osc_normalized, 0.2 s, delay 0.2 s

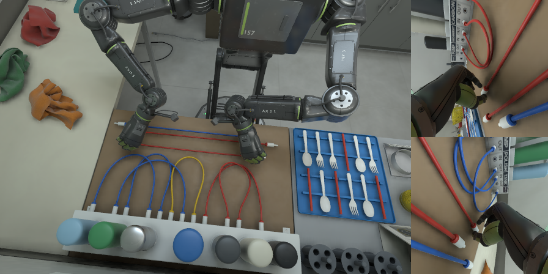R 429 -454 20, -1 -64 -77, 100 -2 -1, 10, tips 15 30 124, 15 65 126, 7 43 74, -10 40 66, -22 39 59. L 436 40 21, 0 64 -77, -100 2 1, 9, tips 16 -30 124, 15 -64 126, 6 -44 74, -10 -41 66, -21 -39 59. Base. Camera 724 -156 810, -40 -1 -92, -9 100 3

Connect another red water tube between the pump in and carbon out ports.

[-0.001, -0.001, -0.005, 0.000, 0.000, 0.000, 0.80, 0.000, 0.000, 0.000, 0.000, 0.000, 0.000, 0.000, 0.000, 0.000, 0.000, 0.000, 0.000, 0.000, 0.000, 0.000, -0.002, 0.007, -0.005, 0.004, 0.006, 0.005, 0.80, -0.003, 0.006, -0.001, 0.000, 0.000, 0.000, 0.000, 0.000, 0.000, 0.000, 0.000, 0.000, 0.000, 0.000, 0.000, 0.000, 0.000, 0.000]
